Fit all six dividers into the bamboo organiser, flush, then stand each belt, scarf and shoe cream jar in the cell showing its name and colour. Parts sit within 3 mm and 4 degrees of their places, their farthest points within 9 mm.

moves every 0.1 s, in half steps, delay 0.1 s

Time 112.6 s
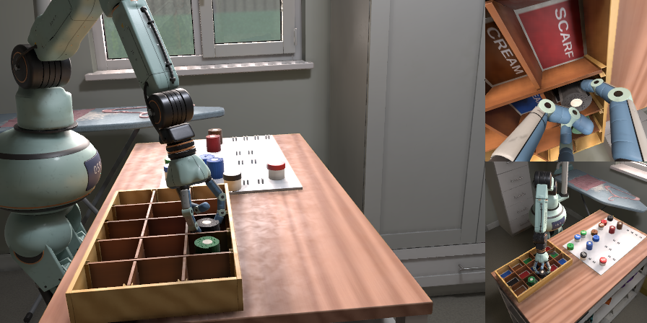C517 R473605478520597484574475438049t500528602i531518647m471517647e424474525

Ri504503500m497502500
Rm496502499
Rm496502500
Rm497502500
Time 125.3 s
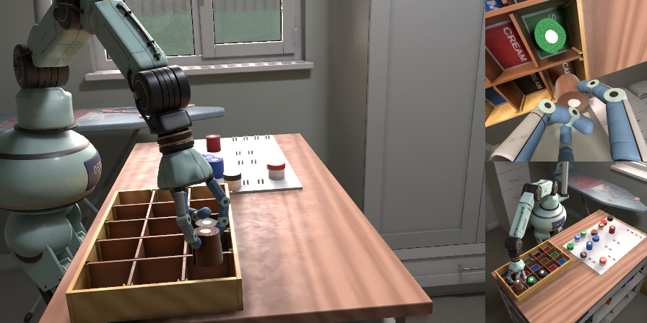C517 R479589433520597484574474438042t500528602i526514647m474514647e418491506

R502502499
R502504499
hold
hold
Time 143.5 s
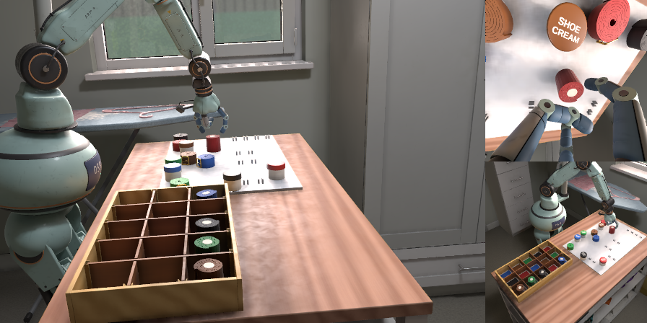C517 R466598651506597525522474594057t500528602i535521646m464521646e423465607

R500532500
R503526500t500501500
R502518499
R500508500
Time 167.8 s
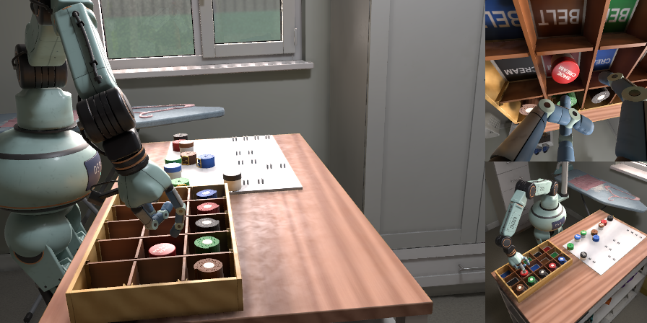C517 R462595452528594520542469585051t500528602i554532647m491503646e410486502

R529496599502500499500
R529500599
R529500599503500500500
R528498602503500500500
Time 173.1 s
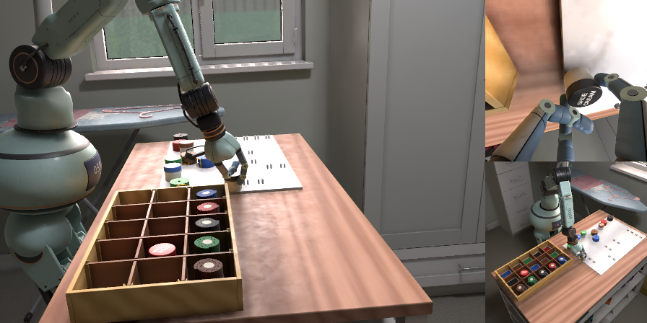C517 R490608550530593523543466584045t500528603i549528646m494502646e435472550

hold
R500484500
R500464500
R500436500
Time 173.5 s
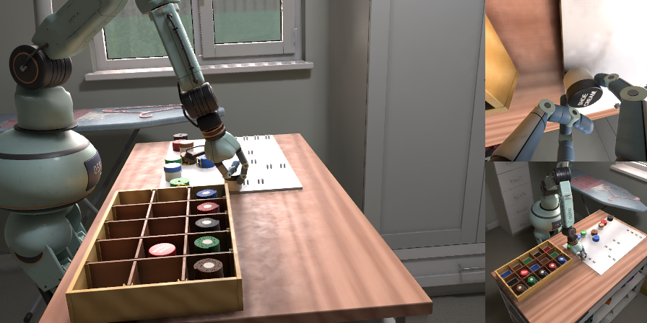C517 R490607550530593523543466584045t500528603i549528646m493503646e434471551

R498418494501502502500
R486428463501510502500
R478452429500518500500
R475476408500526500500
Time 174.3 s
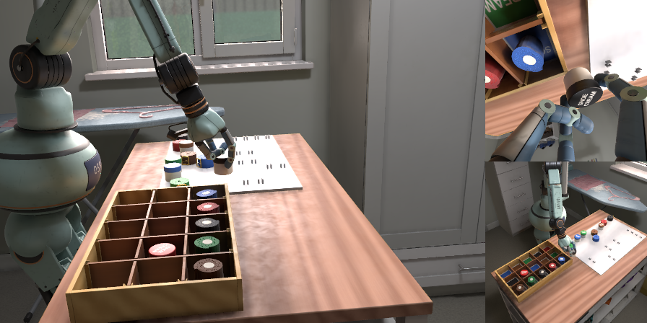C517 R483588526535592515563465569045t500528603i549528646m493503646e420458544

R470500399500536500500
R470498402498536501500
R471498401498538501500
R471498401500536500500
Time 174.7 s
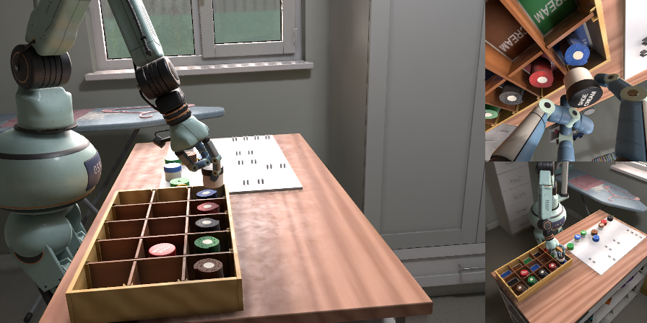C517 R476588504538593505580465549045t500528603i549528646m493503646e415459535

R470500402500536500500
R470500399498536501500
R470498399498536501500
R470498402500536500500
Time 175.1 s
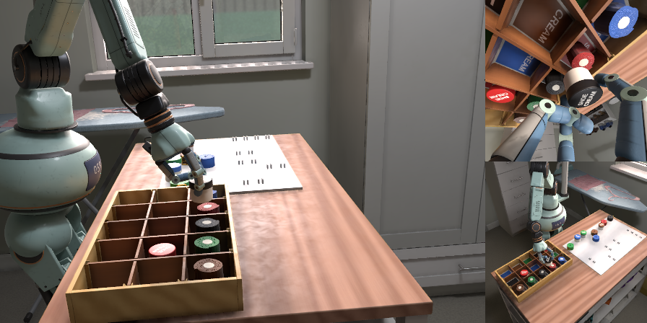C517 R470588481537593494590465526045t500528603i549528646m493503646e412462527

R471498401499536498500
R470500399498538501500
R471500401498538501500
R471500401498536501500
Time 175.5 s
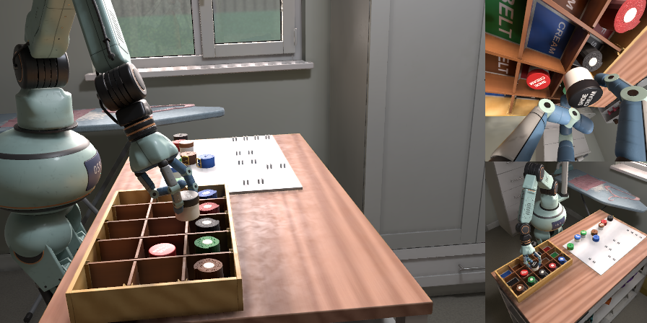C517 R463588459534593484594465500045t500528603i549528646m493503646e409466518

R471498401499536498500
R474500407499532498500
R475506416498528501500
R480512432498518501500
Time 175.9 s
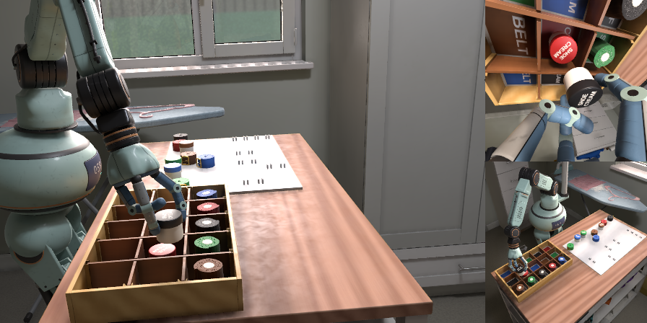C517 R457588438529592476591465476045t500528603i549528646m493503646e407473510

R485516451499510498500
R492516473
R496514485
R499510496
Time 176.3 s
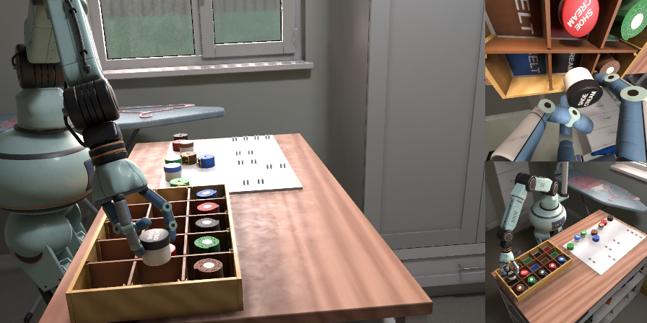C517 R454591426527592473588465468045t500528603i549528646m493503646e406479504

R502504499
hold
hold
hold
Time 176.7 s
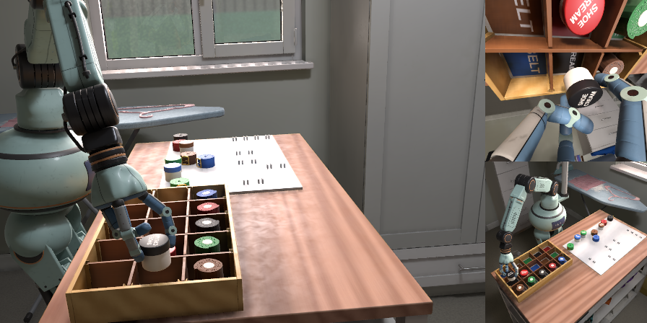C517 R454593425527592473588465468045t500528603i549528646m493503646e406480503

hold
R498502501500500503500
R498504501501502504500
R501510502503504508500
R500520500503504510500
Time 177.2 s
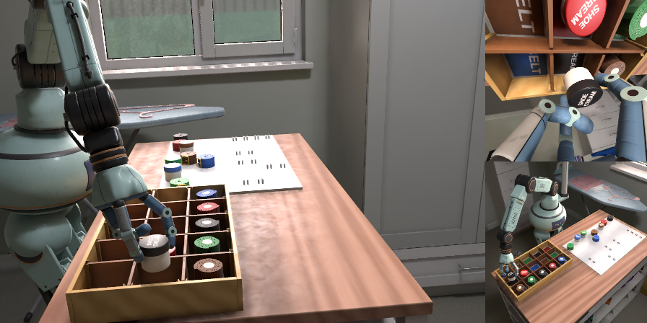C517 R453593426526593473588466467045t500528603i549528646m493503646e406481503

R500536500
R500548500
R498550501
R500544500
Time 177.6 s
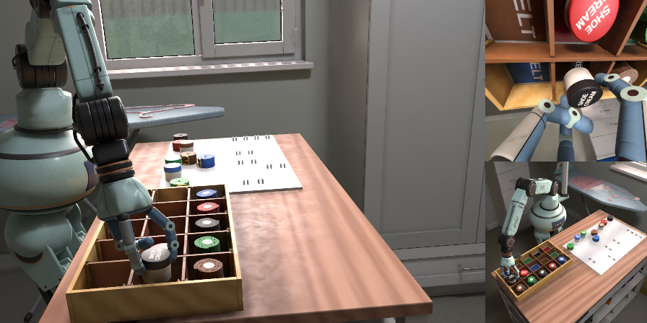C517 R453601426521594474589471465045t500528603i549528646m493503646e409486502

R500532500
R500520500
hold
R500502500
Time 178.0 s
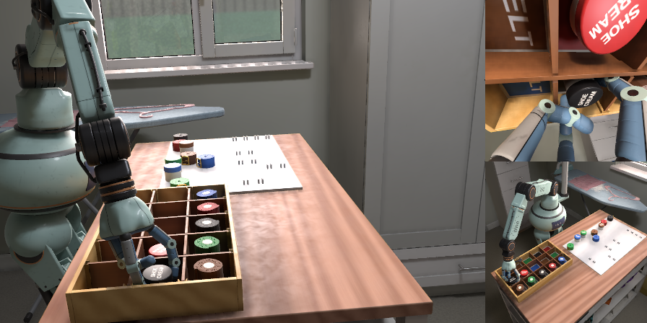C517 R453608426521594474589471465045t500528603i549528646m493503646e410491500

Ri500499501m502500500
Rm504500500
Ri507504501m500502500
Ri510506499
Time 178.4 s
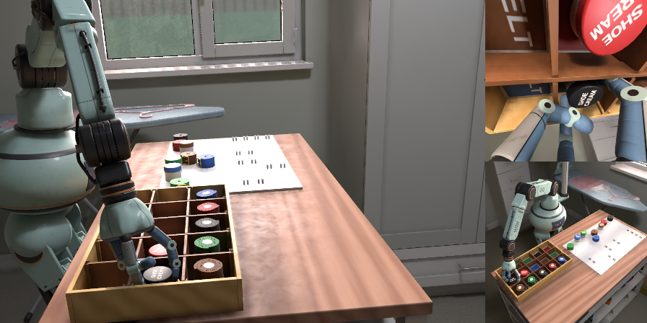C517 R453608426521594474589471466047t500528603i551529647m493503646e410491500

Ri512509498m496504499
Ri507505498m495503499
Rm495502499
Ri501499499m498499500
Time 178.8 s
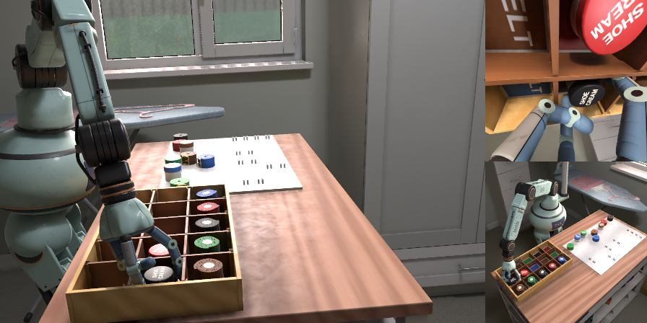C517 R453608426521594474589471465056t500528603i559536646m492506645e410491500

Ri500496500m498497503
R501500502500500500500i499494500m501494501
Ri498492500m503492500
Ri498492501m504493500
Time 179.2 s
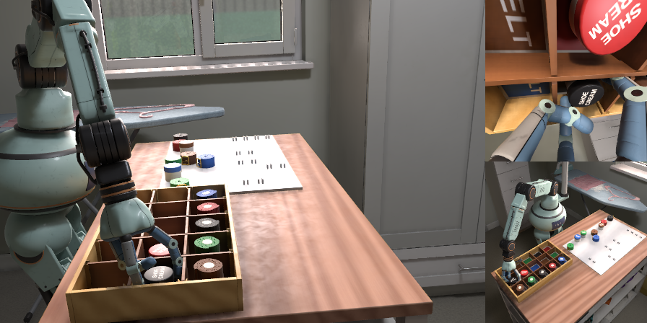C517 R453608426521594474589471465053t500528603i557533646m491503646e410491500

Ri499494501m503496500
Ri501498501m500501500
Ri504503501m498505500
R498498501i507507500
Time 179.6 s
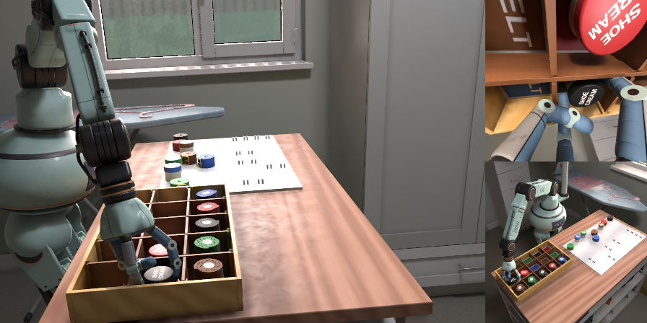C517 R453608426521594474589471465048t500529603i554529647m495499646e410491500

R500484500i508509498m496506500
R501464502i508509497m494506500
R505438514500502500500i503504497m497504500
R513426530500504500500i500501498m500500501
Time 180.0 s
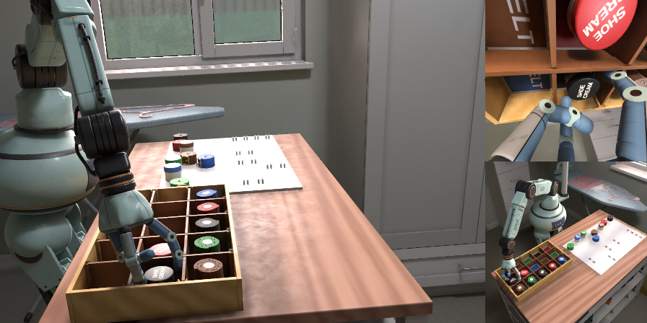C517 R453603426521594474589471465057t500528603i560535647m490506645e409489501

R526444563500512500500i499499498m502498501
R534476590500520500500i497497501
R537492603500524500500i498497501
R532498607499526498500
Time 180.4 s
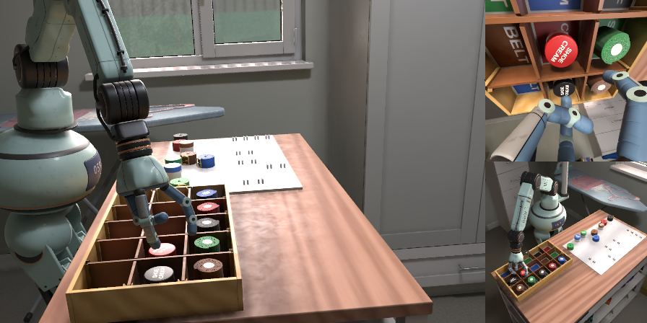C517 R459594441518594471585470456055t500528603i559535645m491505646e411476511

R525498607499528498500i500499501
R520498608502528499500
R515500607502528499500
R509500609500528500500
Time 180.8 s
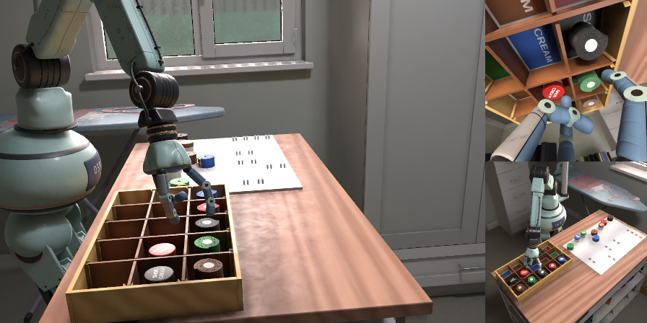C517 R464593465513594468574469440054t500528603i558534646m492505646e417468524

R504500610500528500500
R500500611500528500500
R496500609499528498500
R490500609499528498500
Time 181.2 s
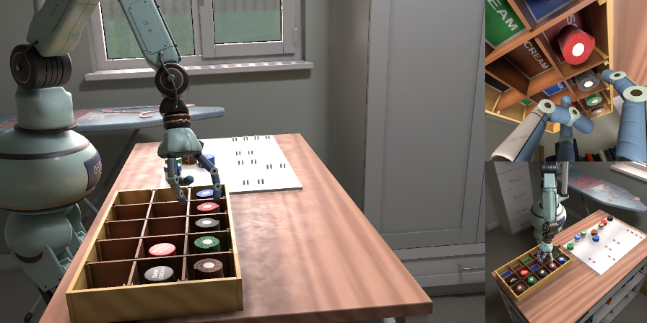C517 R465593489506593465560468427054t500528603i558534647m492505646e421462538

R486500607502528499500
R483500609502528499500
R479500607500528500500
R476500607500528500500
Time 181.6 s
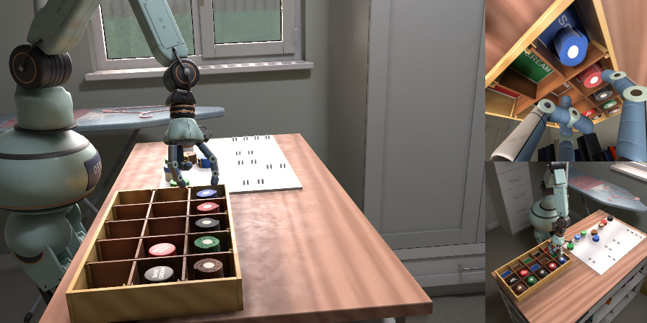C517 R461593513500593464543467416054t500528603i558534647m492505646e423458551

R475500605500528500500
R473500606500528500500
R471500606500528500500
R466500607500528500500
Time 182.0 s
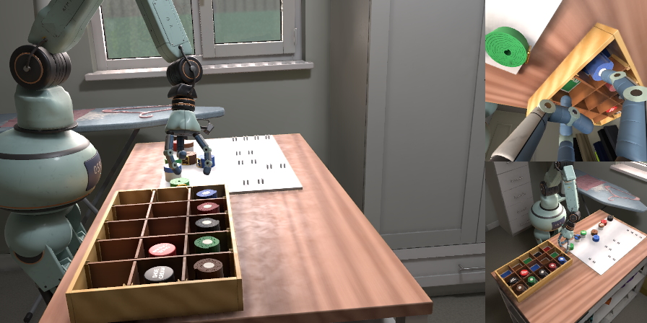C517 R455592536492593463525466409054t500528603i558534647m492505646e423456564

R464502604501526502500
R463502602501528502500
R463500602500528500500
R463500602500528500500
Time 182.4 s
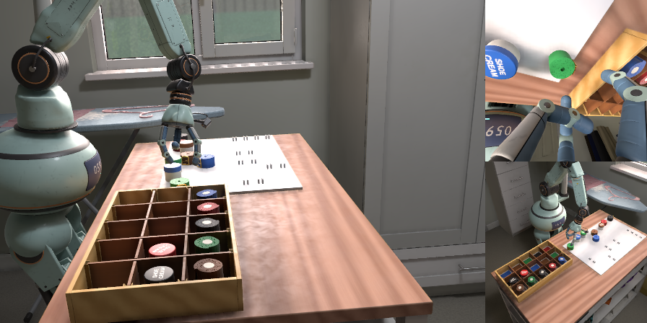C517 R447592559485592464507465407054t500528603i558534647m492505646e422455576

R464502601503526500500
R466506594503522500500
R473512576501514502500
R482516555501508502500
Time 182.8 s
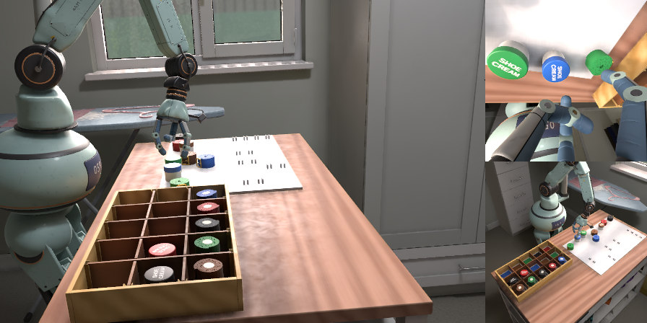C517 R439593580480592466491464407054t500528603i558534647m492505646e420455588

R488520534
R495518516
R498512507
R500506503
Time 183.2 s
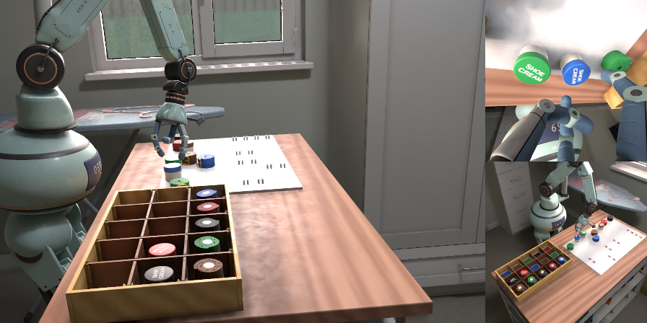C517 R437596586478592467489464407054t500528603i558534647m492505646e422457593

hold
hold
R500510500
R500522500
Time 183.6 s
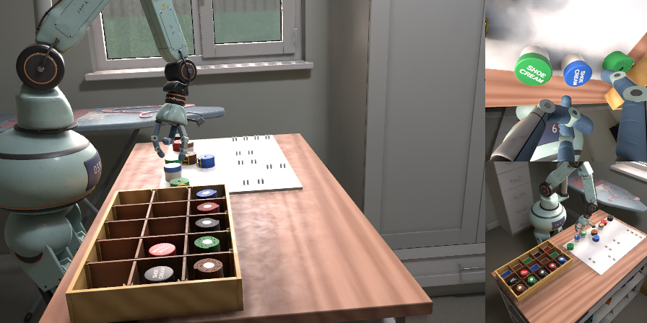C517 R437597586478592467489465407054t500528603i558534647m492505646e422458594

R501536502
R500544500
R500540500
R500526500502500499500
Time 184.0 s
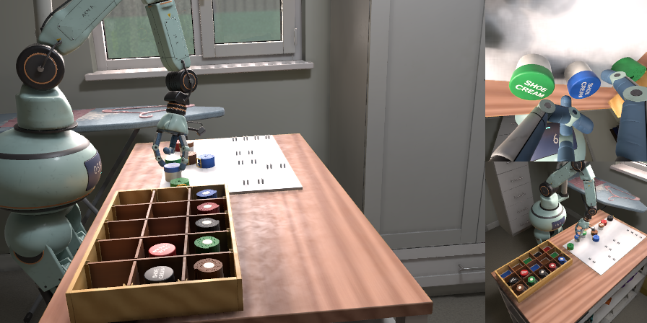C517 R437605586478592467489464407054t500528603i558534647m492505646e427463596

R500512500
hold
hold
hold
Ri492495500m503498499
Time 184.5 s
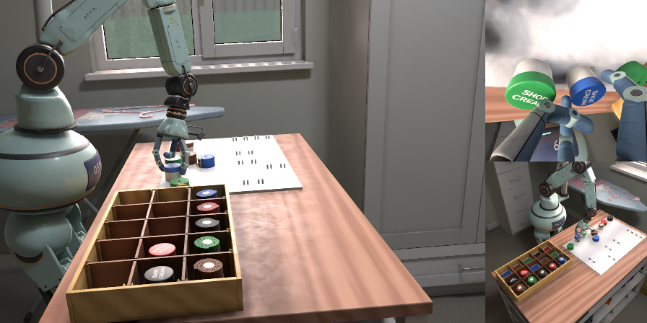C517 R437608586479592468489465407054t500528603i558534647m492505646e429466596

Ri491495500
Ri492495500
Ri493496500
Ri491495500m503500499
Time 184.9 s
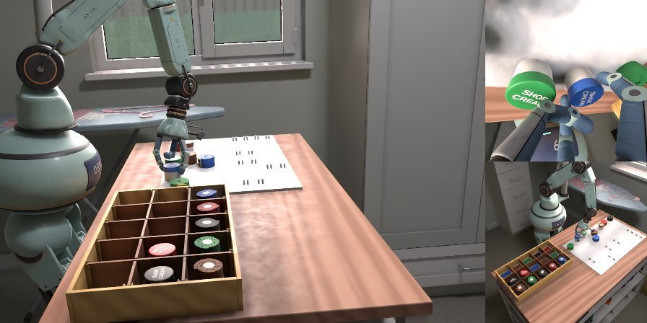C517 R437607586479592468489465407048t500528603i552530646m493503646e429466596

Ri488494500m505500499
Ri487494500m507501498
Ri487494500m509502497
Rm511504496
